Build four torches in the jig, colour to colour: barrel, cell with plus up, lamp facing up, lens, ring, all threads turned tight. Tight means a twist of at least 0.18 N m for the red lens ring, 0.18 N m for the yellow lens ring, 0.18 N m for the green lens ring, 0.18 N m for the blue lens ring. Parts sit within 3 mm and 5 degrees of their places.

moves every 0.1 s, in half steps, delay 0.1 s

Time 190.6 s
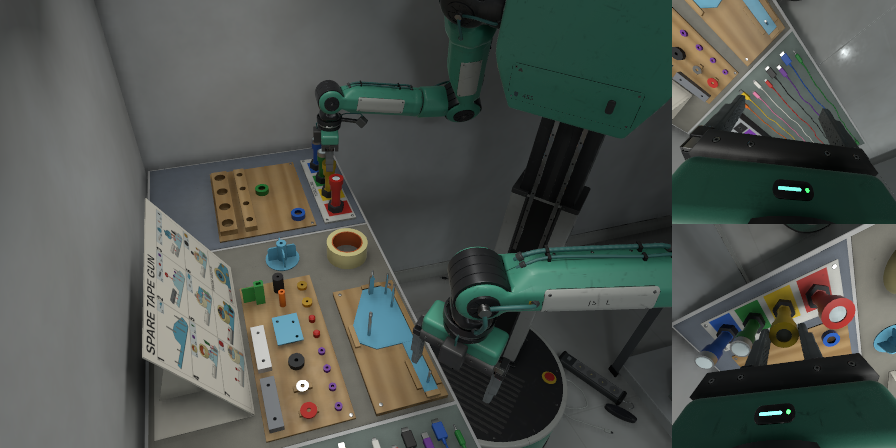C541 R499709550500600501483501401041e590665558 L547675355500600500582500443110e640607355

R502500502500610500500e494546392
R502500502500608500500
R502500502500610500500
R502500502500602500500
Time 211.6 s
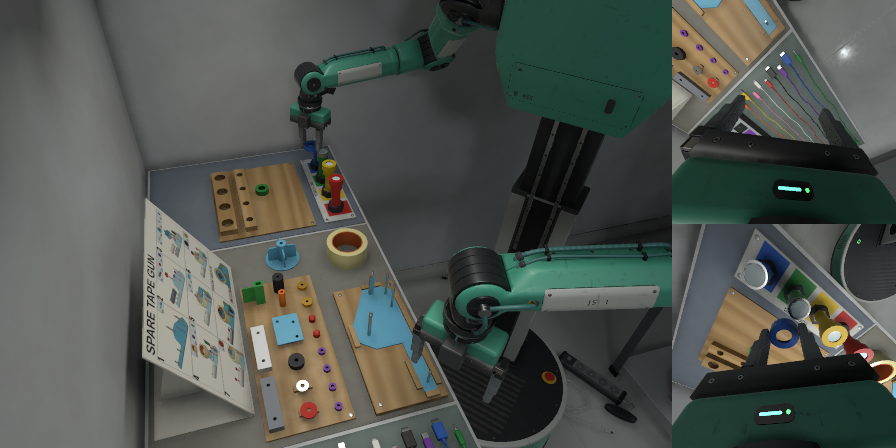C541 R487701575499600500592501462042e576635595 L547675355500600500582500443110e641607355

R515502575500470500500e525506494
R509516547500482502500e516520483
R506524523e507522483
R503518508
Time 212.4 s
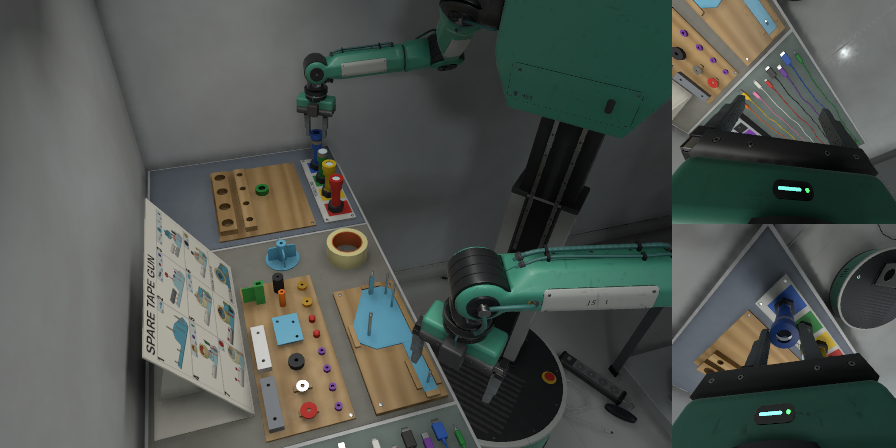C541 R489706587499600501597501475042e581638593 L547675355500600500582500443110e640607355

hold
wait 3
R504500501
R504502501
R502506502
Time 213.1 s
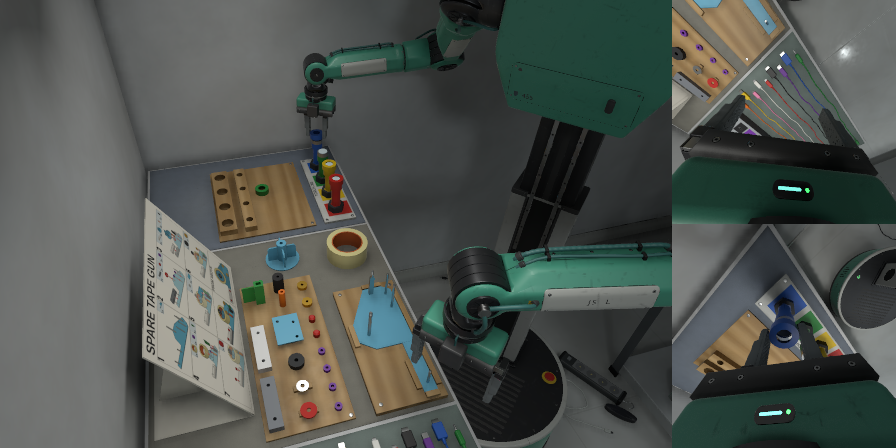C541 R489706587499600501597501475042e581638592 L547675355500600500582500443110e640607355

R502508500
R502510500
R504510501
hold
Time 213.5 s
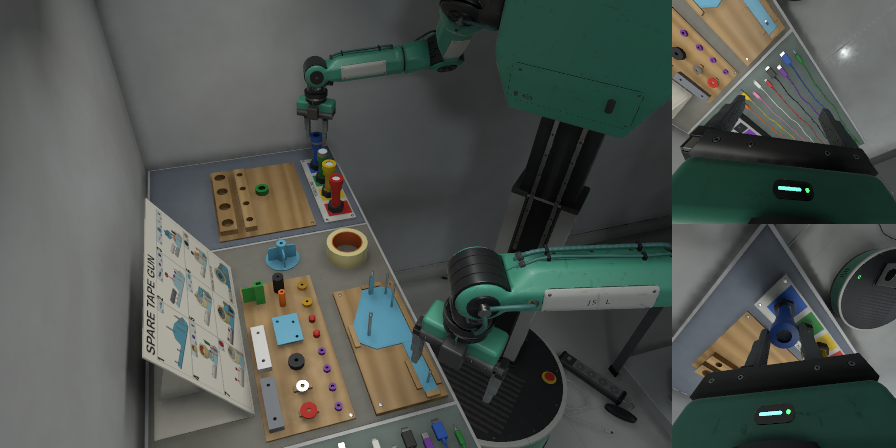C541 R489709587499600501597501475042e580639592 L547675355500600500582500443110e640607355

R502500500
hold
hold
R502500500500506500500
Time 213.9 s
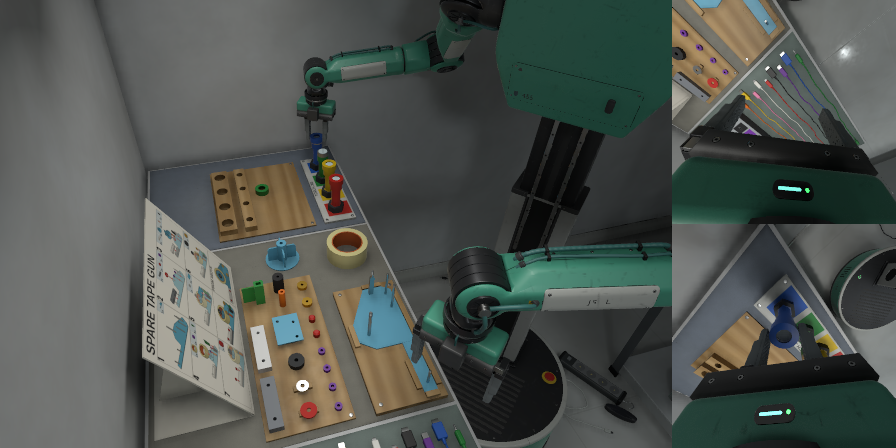C541 R489709587499600501597501475042e580639592 L547675355500600500582500443110e640607355

R504502499500516500500
R504500501500542500500
R502500502500570500500
R502500500500586500500e503550453
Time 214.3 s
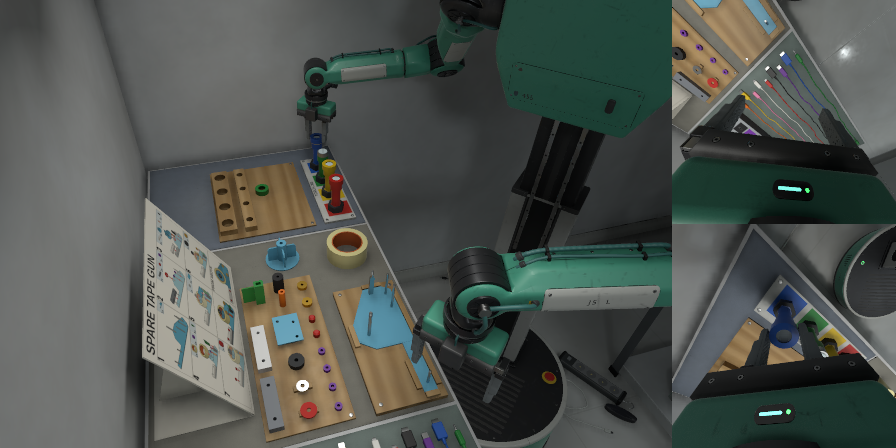C541 R489709587499600501585501447042e581644588 L548675355500600500582500443110e640607355

R502500500500592500500
R502500500500594500500
R502500502500596500500
R502500502500598502500e492552434
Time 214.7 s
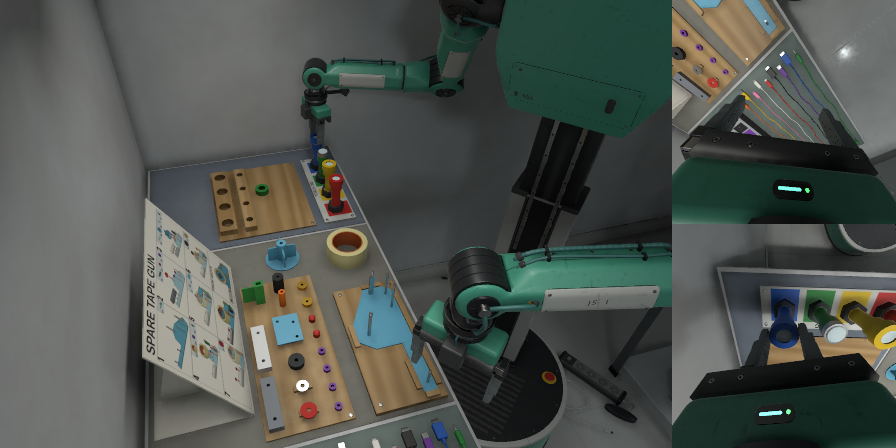C541 R489709587500600501529501404042e580655577 L547675355500600500582500443110e640607355

R502500502500596502500
R502500500500596500500
R502500502500596500500
R502500502500596500500
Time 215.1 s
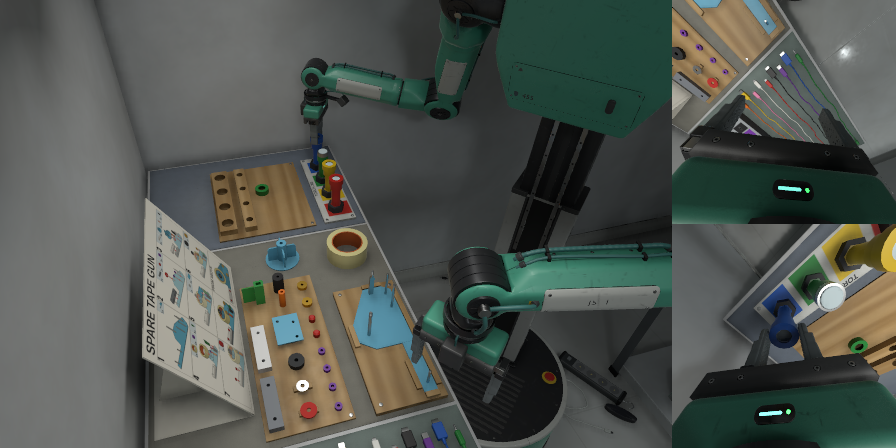C541 R490710587501600501458502409042e577664563 L547675355500600500582500443110e640607355

R502500502500596500500
R502500502500596500500
R502500502500596502500
R502498502500596502500
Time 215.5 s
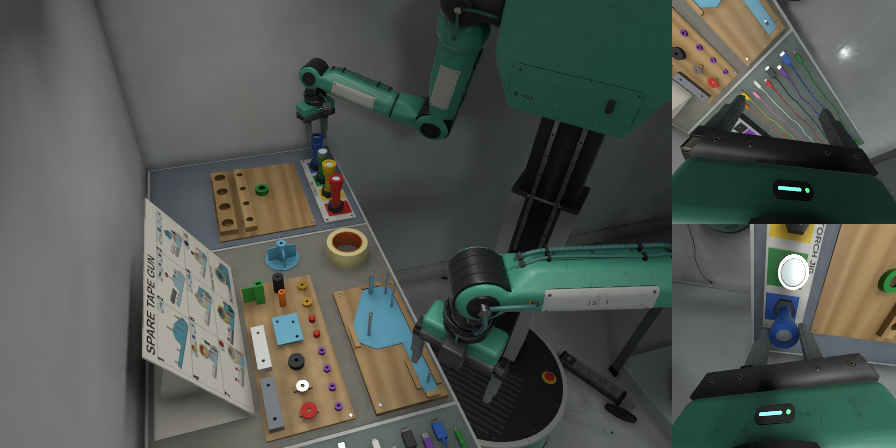C541 R490710587502600501405502469042e571671548 L547675355500600500582500443110e640607355

R502498502498592502500
R502498502498562500500
R502498500500520500511
R502498502500464502500
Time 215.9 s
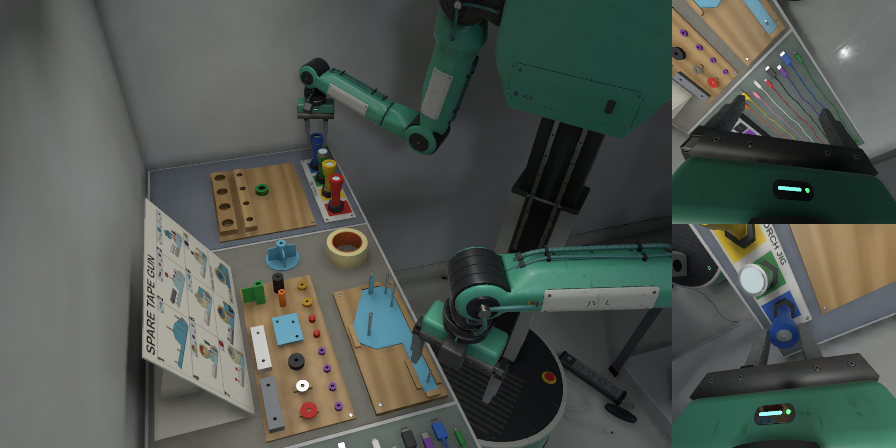C541 R490710586502600500400502505043e565673539 L547675355500600500582500443110e640607355

R502496502500414502500
R504496501500394502500
R504496499500390502500
R504498499500390500500
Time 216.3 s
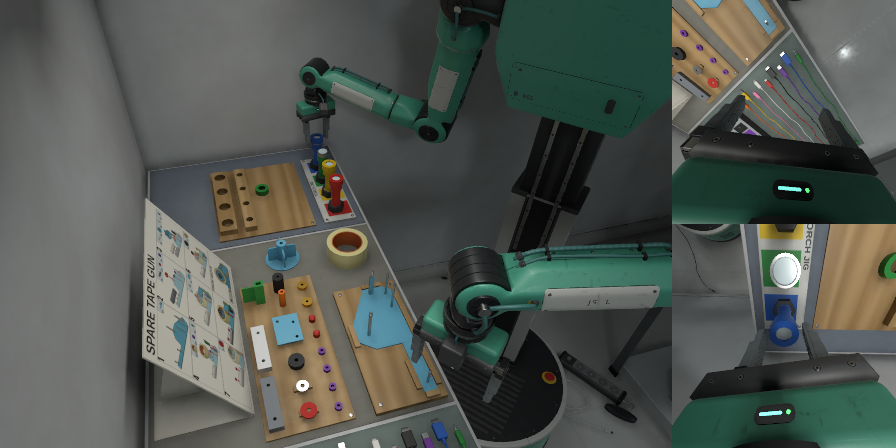C541 R490710587501600501423501437053e574669554 L548675355500600500582500443110e641607355

R502498500500392500500
R500498500500392500500
R502498500500390500500
R504498501498392500500
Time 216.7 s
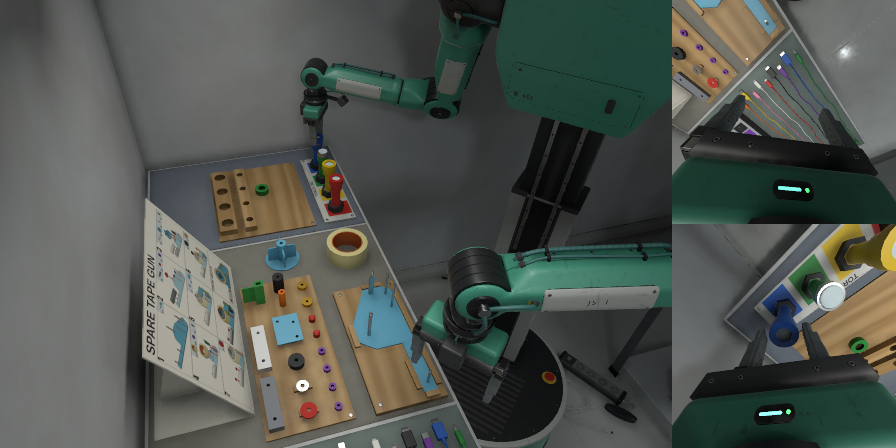C541 R489710587501600502495502400053e579659571 L547675355500600500582500443110e640607355

R502496502498392500500e509454561
R502498502498392502500
R502498500500392502500
R502498500500392500500
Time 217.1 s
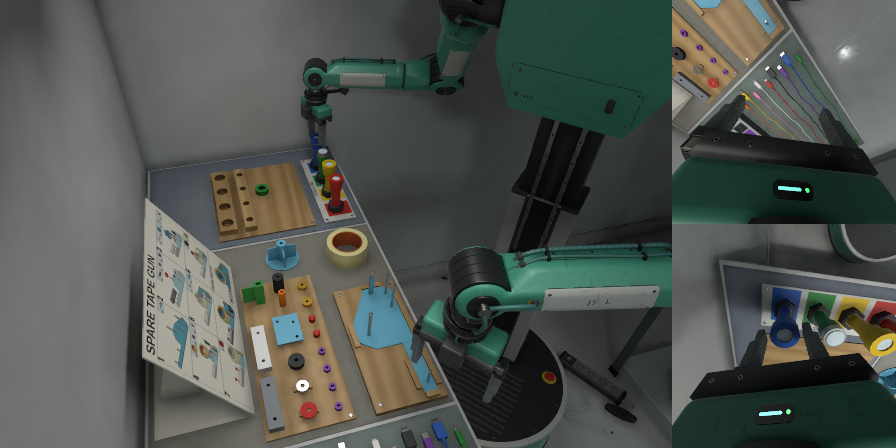C541 R489709587499600501571502429053e581648584 L547675355500600500582500443110e640607355

R502498500498400500500
R502498502498432500500
R504496501500476500484
R502496500500536500500e505524477
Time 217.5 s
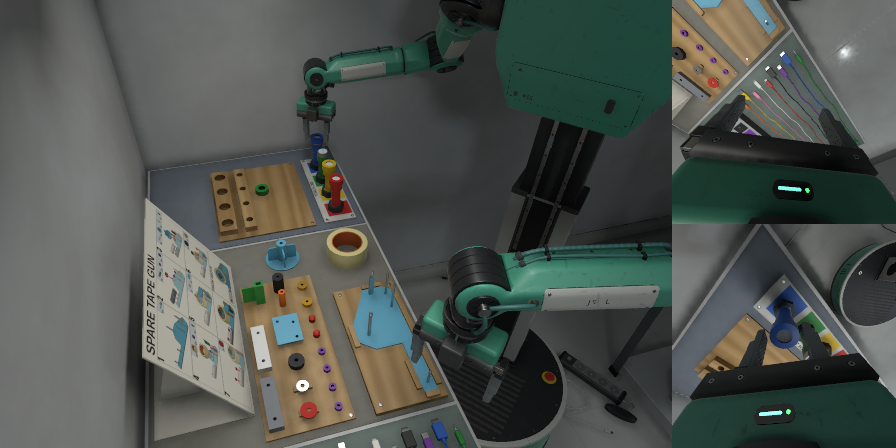C541 R489709587499600501596501472053e580639592 L547675355500600500582500443110e640607355

R502498500500586502500
R502500500500606502500
R502500500500612500500
R502500500500612500494e494562432
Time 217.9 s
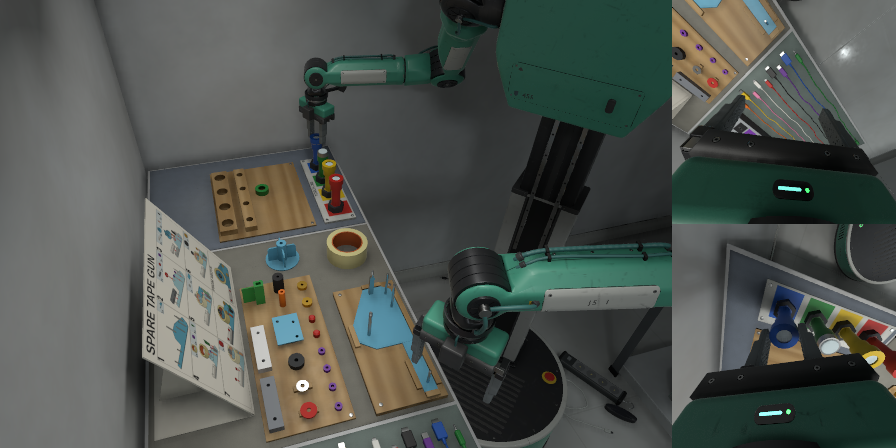C541 R489709587499600501554501416041e581650581 L548675355500600500582500443110e640607355

R502500502500612500500
R502500502500612500500
R502500502500610500500
R502500500500610500500
